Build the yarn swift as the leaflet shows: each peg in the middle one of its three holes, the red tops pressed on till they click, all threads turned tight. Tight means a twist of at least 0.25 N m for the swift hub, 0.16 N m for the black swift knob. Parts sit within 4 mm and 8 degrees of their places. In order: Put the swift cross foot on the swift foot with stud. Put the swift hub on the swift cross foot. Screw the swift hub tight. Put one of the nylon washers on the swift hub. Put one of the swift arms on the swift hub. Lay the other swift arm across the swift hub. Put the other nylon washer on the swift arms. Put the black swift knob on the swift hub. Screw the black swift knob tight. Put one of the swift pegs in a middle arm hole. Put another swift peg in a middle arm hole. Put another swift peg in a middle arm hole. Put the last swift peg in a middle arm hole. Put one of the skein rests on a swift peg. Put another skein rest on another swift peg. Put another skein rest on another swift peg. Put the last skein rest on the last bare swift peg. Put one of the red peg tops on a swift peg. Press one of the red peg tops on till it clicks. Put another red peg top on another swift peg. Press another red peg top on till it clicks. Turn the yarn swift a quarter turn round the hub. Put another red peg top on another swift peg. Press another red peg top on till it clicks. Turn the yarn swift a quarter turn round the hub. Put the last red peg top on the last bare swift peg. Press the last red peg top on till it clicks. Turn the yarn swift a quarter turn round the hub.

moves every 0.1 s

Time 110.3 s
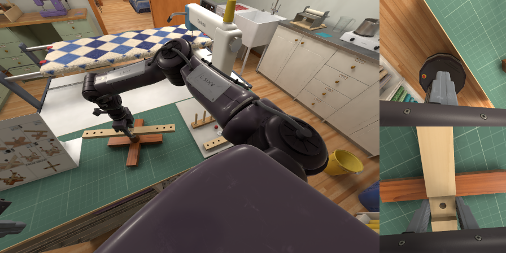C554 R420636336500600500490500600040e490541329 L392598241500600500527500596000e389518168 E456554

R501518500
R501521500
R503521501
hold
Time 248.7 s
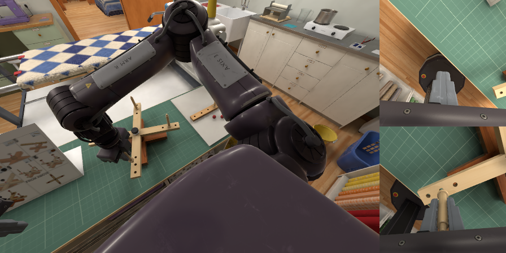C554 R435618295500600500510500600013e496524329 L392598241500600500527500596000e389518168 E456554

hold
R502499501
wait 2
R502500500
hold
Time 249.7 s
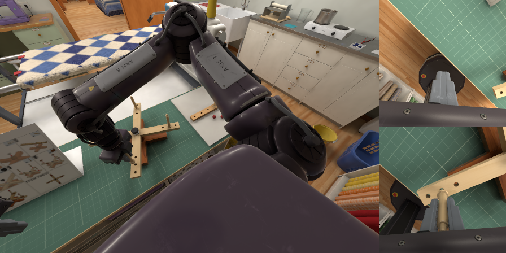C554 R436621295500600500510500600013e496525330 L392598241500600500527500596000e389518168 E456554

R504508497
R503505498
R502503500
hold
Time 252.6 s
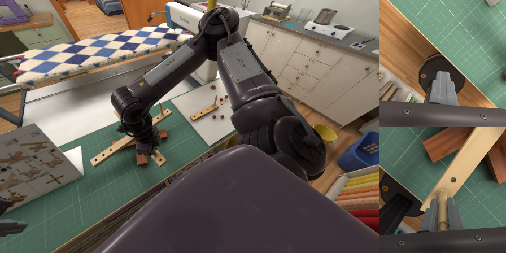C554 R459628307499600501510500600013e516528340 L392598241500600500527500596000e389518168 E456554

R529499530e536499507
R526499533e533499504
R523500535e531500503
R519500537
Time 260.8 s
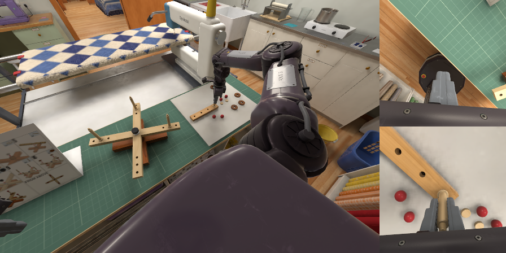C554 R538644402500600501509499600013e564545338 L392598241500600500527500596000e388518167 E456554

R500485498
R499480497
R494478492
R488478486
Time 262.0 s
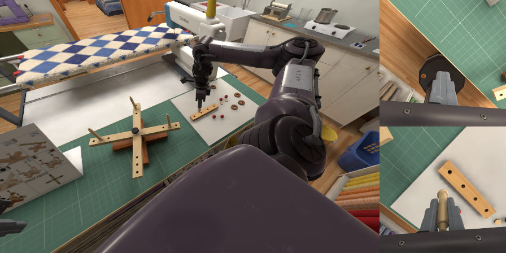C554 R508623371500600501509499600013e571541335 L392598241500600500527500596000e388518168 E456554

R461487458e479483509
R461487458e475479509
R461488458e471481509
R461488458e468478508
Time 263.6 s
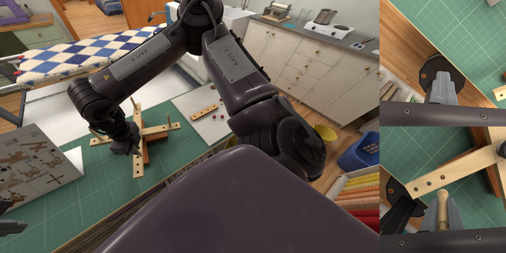C554 R441617300501600501509499600013e502522332 L392598241500600500527500596000e389518168 E456554

R485500483
R493500491
R498499497
hold
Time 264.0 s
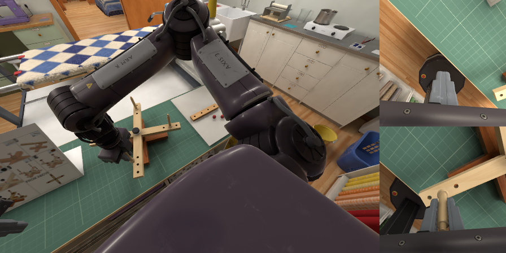C554 R436618295500600500509500600013e496522329 L392598241500600500527500596000e389518168 E456554

hold
hold
hold
hold
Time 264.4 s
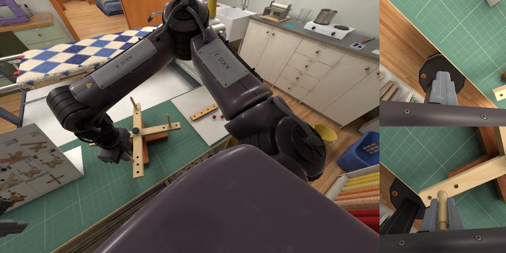C554 R436618295500600500509500600013e496522329 L392598241500600500527500596000e389518168 E456554

R503500501
R504500502
hold
hold
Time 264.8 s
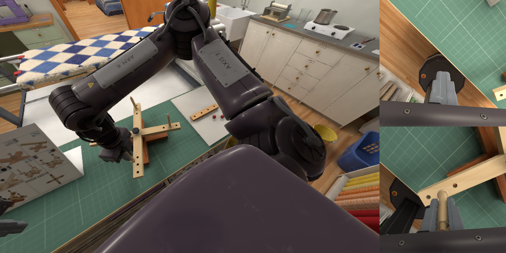C554 R436618295500600500509500600013e497522329 L392598241500600500527500596000e389518168 E456554

hold
R504503499
R506507498
R507509497
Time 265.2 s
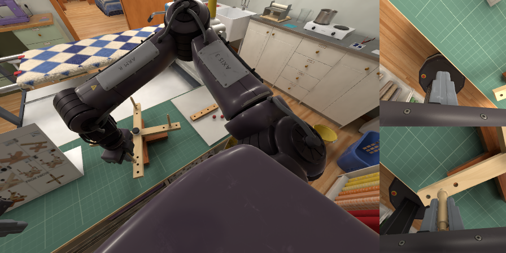C554 R438620295500600501509499600013e497523330 L392598241500600500527500596000e389518168 E456554

R507509497
R505507498
R502504500
hold
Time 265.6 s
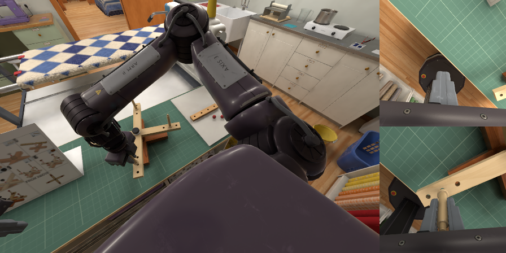C554 R439623294500600500509500600013e497525330 L392598241500600500527500596000e389518168 E456554

R502500500
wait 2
R501501500
R501503500
R502505500
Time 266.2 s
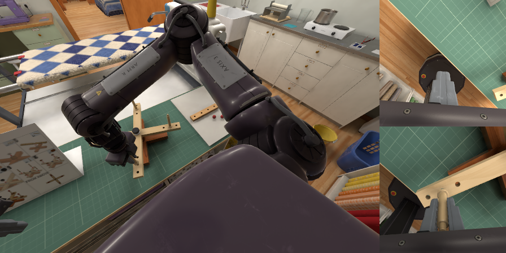C554 R439623294500600500509500600013e497526331 L392598241500600500527500596000e389518168 E456554

R502507499
R502507500499500500500
R501507500
R501506500e498500499
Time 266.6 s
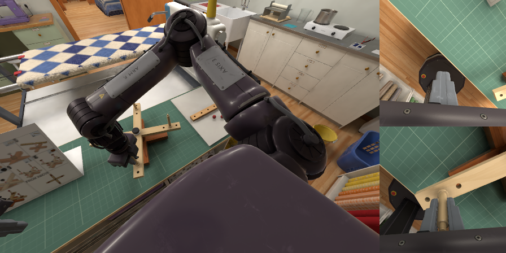C554 R439627294500600499509500600013e496528331 L392598241500600500527500596000e389518168 E456554

R501504499e497500498
hold
hold
hold
R502500500500500500523
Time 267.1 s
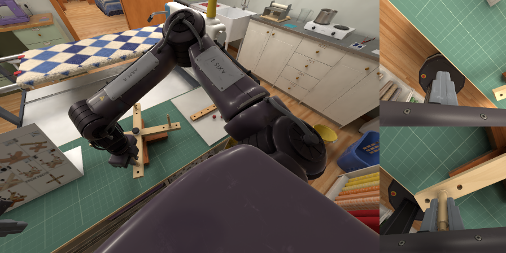C554 R439628294500600500509500600013e496528330 L392598241500600500527500596000e389518168 E456554

hold
hold
hold
hold
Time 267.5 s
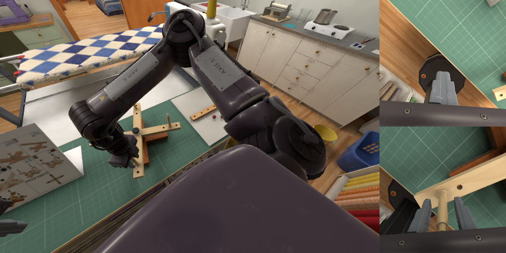C554 R439628294501600500509500600036e496528330 L392598241500600500527500596000e389518168 E456554

hold
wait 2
R501493500
R501485500
R502475500
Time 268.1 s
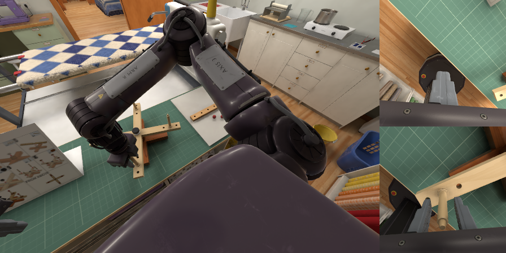C554 R439625294501600500509500600036e496526330 L392598241500600500527500596000e389518168 E456554

R503468501500500501524
R507466505
R512469511500500500534e518477500
R520481519e524481504
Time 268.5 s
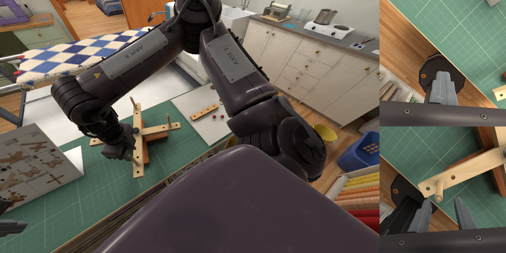C554 R441611297500600500509500600038e503518331 L392598241500600500527500596000e389518168 E456554

R527495526e530494511
R531510531
R533521533
R533527532
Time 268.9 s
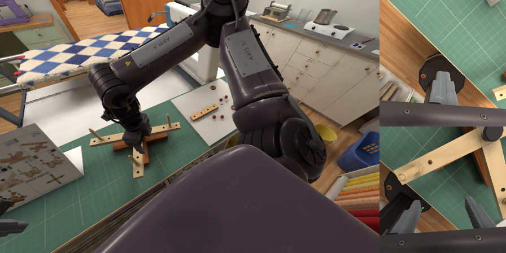C554 R453615310500600500509500600070e518519337 L392598241500600500527500596000e389518168 E456554

R531528530
R527525525e523511507
R521519520
R514511513501500500500
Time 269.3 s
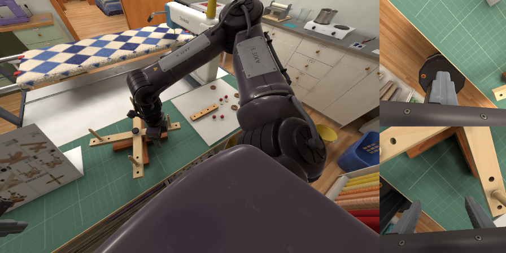C554 R464625321500600499509501600070e529525341 L392598241500600500527500596000e389518168 E456554

R508506507
hold
R501500500
hold
hold
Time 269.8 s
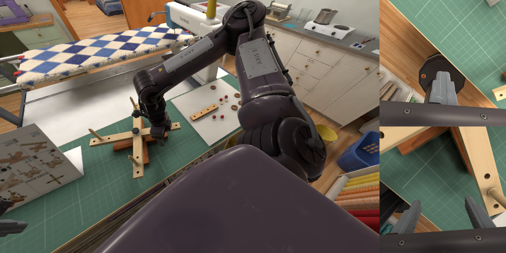C554 R466627323500600500509500600070e531526341 L392598241500600500527500596000e389518168 E456554

hold
hold
R500500499
hold
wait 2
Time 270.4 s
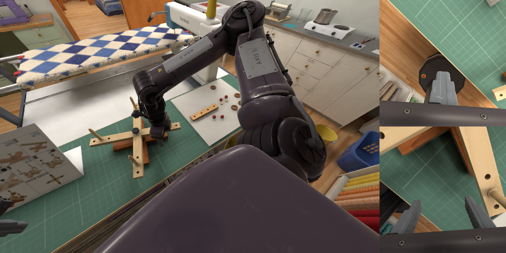C554 R466627323500600500509500600070e530526341 L392598241500600500527500596000e389518168 E456554

B497497500
B487490500
B474481500
B464474500
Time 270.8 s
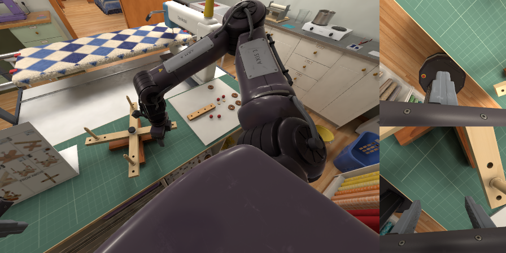C555 R468628322501600500509500600070e531526341 L394599240500600500527500596000e389518167 E456554

B460471499
B462473499
B471479499
B484488500
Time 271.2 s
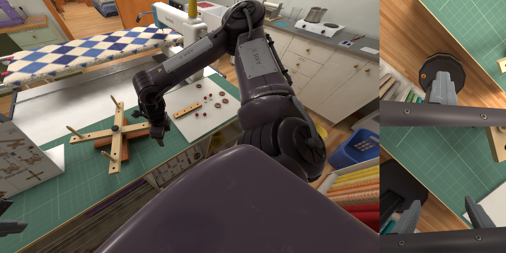C554 R464627323499600500509500600070e527526342 L391598241499600500527500596000e385518169 E456554

hold
hold
hold
hold
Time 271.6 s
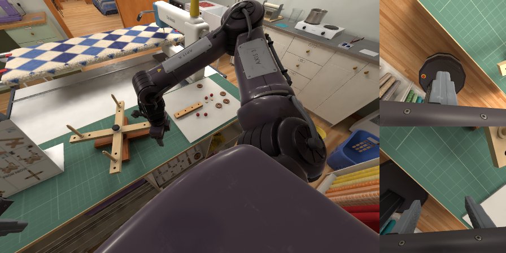C554 R466628323501600500509500600070e532526341 L392599241500600500527500596000e390518168 E456554

hold
hold
hold
hold
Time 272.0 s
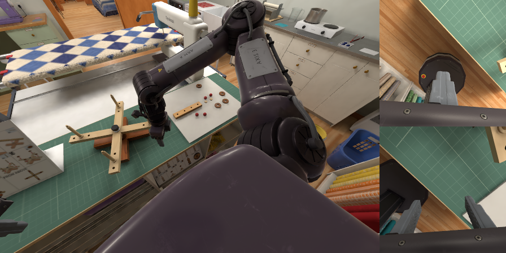C554 R466627323500600500509500600070e530526342 L392598241500600500527500596000e388518168 E456554

hold
hold
R507500504
R514502511
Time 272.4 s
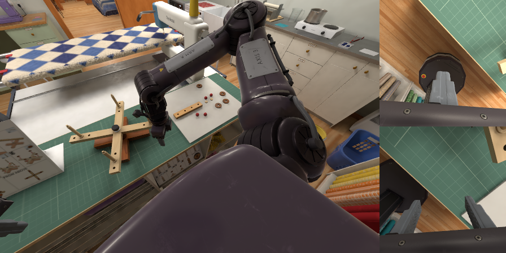C554 R468628324500600500509500600070e532526342 L392598241500600500527500596000e389518168 E456554

R522505521
R529507529
R535508535e539515500
R538509538
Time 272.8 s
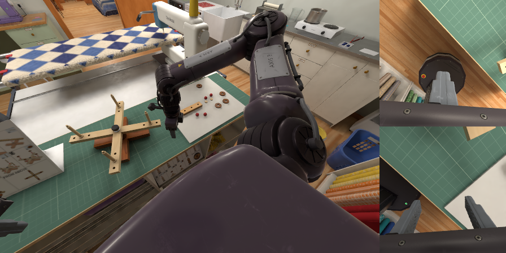C554 R480631338500600500509500600070e546530342 L392598241500600500527500596000e389518168 E456554

R540510539
R539509539
R539509538e532517492
R539509538
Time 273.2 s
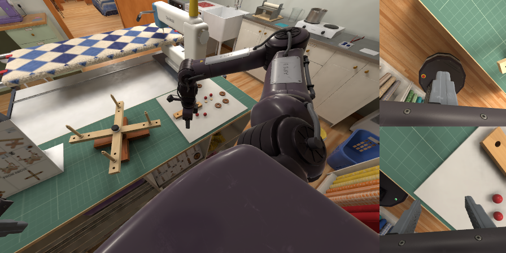C554 R497636355500600500509500600070e562537339 L392598241500600500527500596000e389518168 E456554

R539509538
R538509539
R539509538
R539509538
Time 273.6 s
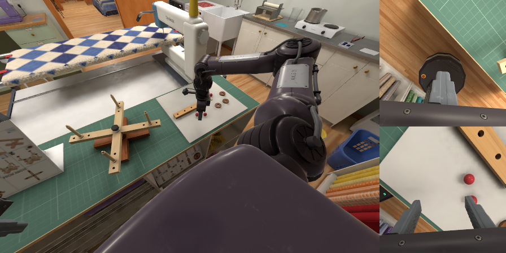C554 R514640373500600499509501600070e571542335 L392598241500600500527500596000e388518168 E456554

R538509538e504509499
R538509538
R539509538
R537508538
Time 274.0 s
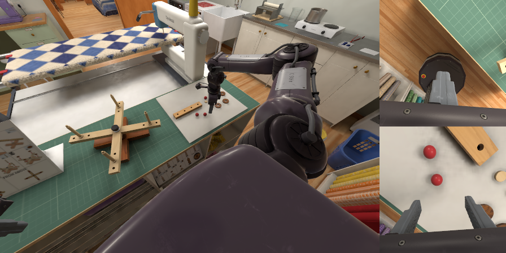C554 R531644390500600499509501600070e571545335 L392598241500600500527500596000e388518168 E456554

R537508537
R536507536
R531506531e478511510
R525505524e478512509
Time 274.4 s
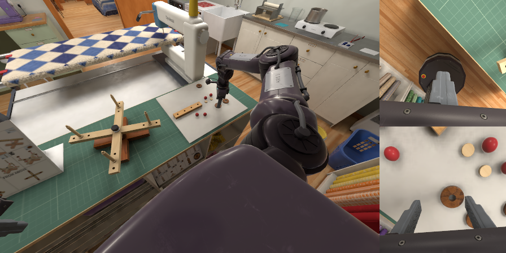C554 R546648405500600499509501600070e564548338 L392598241500600500527500596000e388518167 E456554

R516503514e483508506
R508500507e489506505
R503499502
hold
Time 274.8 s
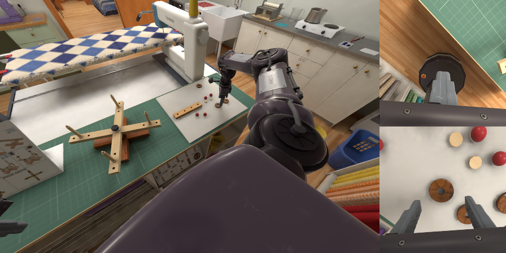C554 R549649409500600500509500600070e559550340 L392598241500600500527500596000e388518167 E456554

hold
hold
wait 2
R500498497
hold
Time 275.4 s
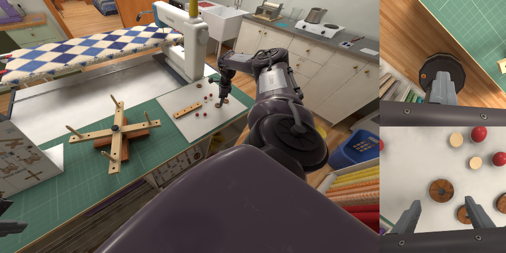C554 R549649408500600500509500600070e560550340 L392598241500600500527500596000e388518167 E456554

hold
hold
R499502498
R497506498
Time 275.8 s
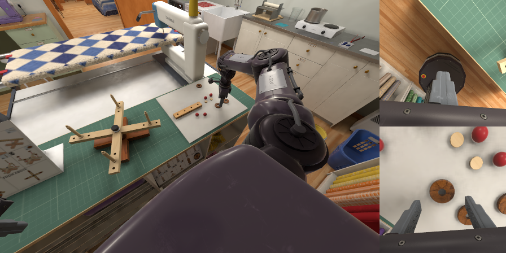C554 R549650408500600500509500600070e560550340 L392598241500600500527500596000e388518167 E456554

R496511498
R496515498500499500500
R496514498
R498512498
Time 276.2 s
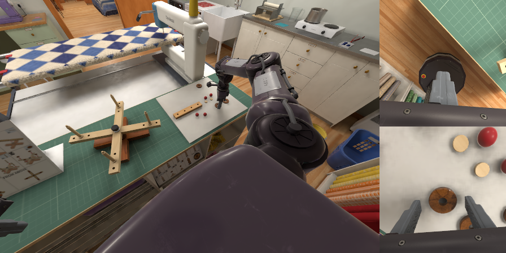C554 R547656408500600500508500600070e557553341 L392598241500600500527500596000e388518167 E456554

R499508498
R500503498
R500500498
hold
hold
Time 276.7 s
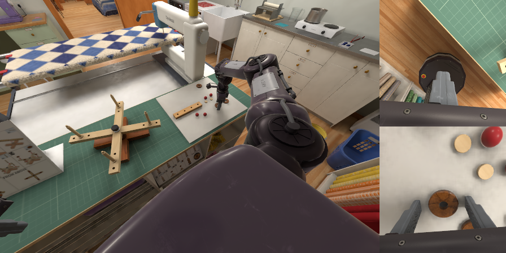C554 R547658408500600500508500600070e556555341 L392598241500600500527500596000e388518167 E456554

R500499499500500500460
R500499499500500500460
R500498498500500500460
hold
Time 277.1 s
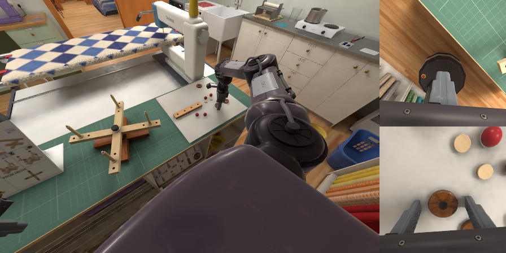C554 R547658408500600500508500600066e556555341 L392598241500600500527500596000e388518167 E456554

hold
R500499498500500500460
R500499499500500500460
R500499499500500500490
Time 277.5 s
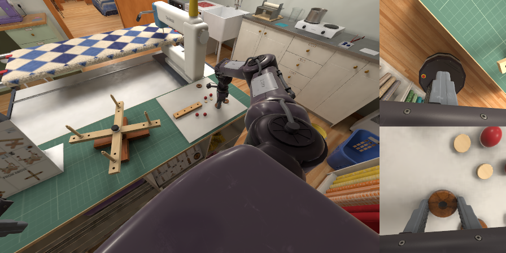C554 R547658408500600499508501600045e555555341 L392598241500600500527500596000e388518168 E456554

R500499498501500500490
R500499498501500500490
R500499498
hold
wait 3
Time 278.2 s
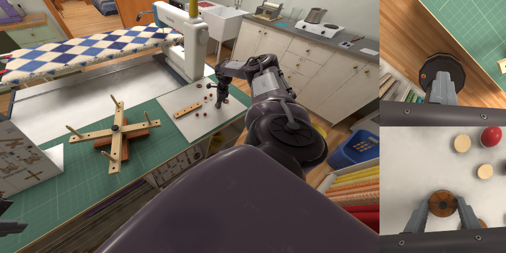C554 R547658408500600500508500600045e556555341 L392598241500600500527500596000e388518168 E456554

R500495498
R499491498
R496486495
R490482490
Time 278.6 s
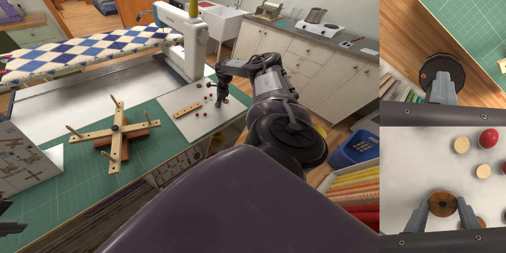C554 R546655408500600500508500600045e558553340 L392598241500600500527500596000e388518167 E456554

R480479483
R470480476
R462481471499501500500
R458482467
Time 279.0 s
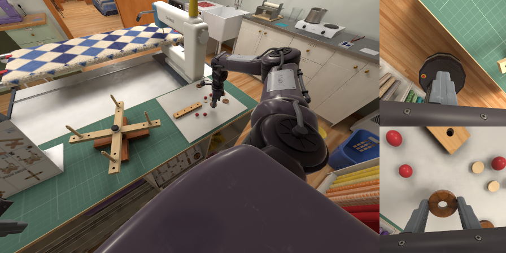C554 R534647399500600500509500600045e565548338 L392598241500600500527500596000e388518168 E456554

R456483465e503493499
R455483465e498493502
R455483465e494494504
R455484465e489494505
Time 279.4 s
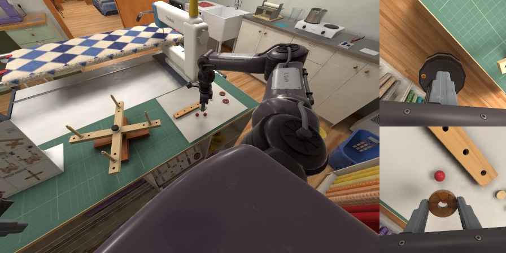C554 R514640384500600500509500600045e566546337 L392598241500600500527500596000e388518168 E456554

R456484466500501500500
R456483466
R456483465e477490508
R455484465e471486509
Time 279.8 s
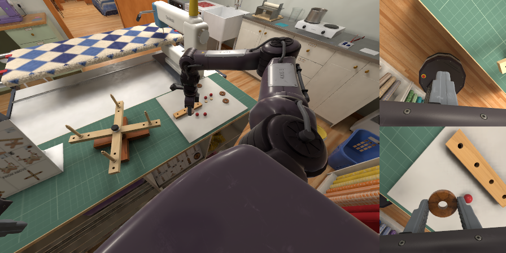C554 R495632369500600500510500600045e559542340 L392598241500600500527500596000e389518168 E456554

R455483466e468481508
R456484466e463481507
R456484466500501500500e460480504
R456484465e457479501
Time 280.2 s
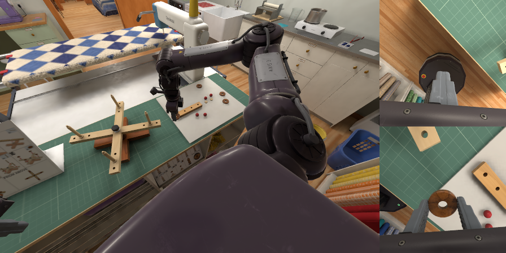C554 R475626354500600500510500599045e544534343 L392598241500600500527500596000e389518168 E456554

R457483466e458482499
R456483466e457486497
R456484466e455487494
R456484466e454483489
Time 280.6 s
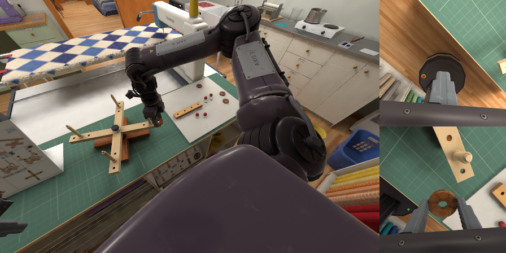C554 R456619340500600500511500599045e526527341 L392598241500600500527500596000e389518168 E456554

R456483467500501501500e454485486
R457484466e455485482
R457484466e454485477
R457484467e455490475
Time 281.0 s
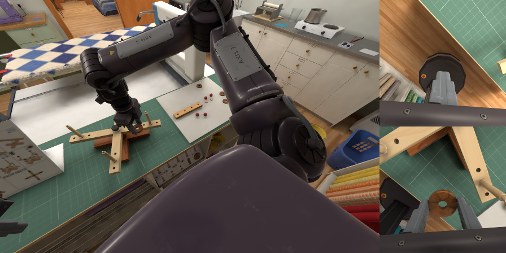C554 R436612325500600501512499599045e507519333 L392598241500600500527500596000e389518168 E456554

R457484467e456495473
R457486466499501500500e457492467
R457490467e458495464
R459495469e460503464
